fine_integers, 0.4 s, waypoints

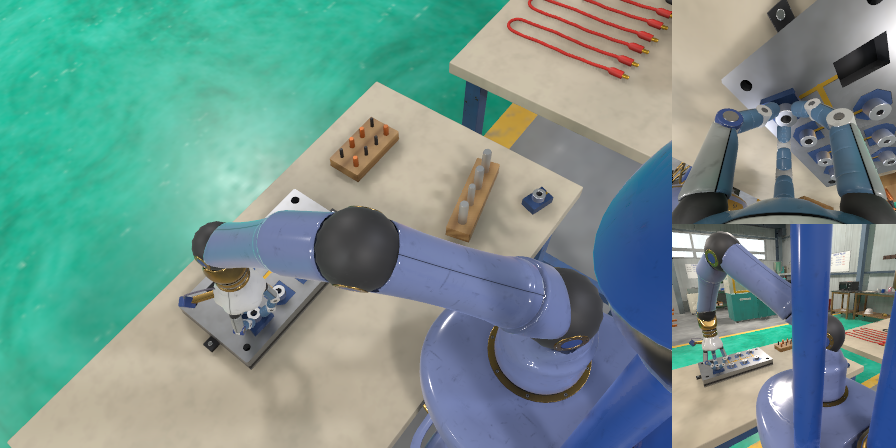R 510 222 915, 0 0 -100, 45 -89 0, 18, tips 0 -14 146, 15 9 145, -17 10 146. Base. Camera -5 428 1965, 41 -36 -84, -76 -64 -10
50975,22216,91545,30547,7194,-17,1846,0,-1401,14557,1518,930,14538,-1723,990,14606,0,0,0

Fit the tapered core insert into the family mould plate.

51017,22274,90422,30475,7176,41,358,-100,199,13658,-1133,-72,12888,1175,-354,12655,5,1,-1
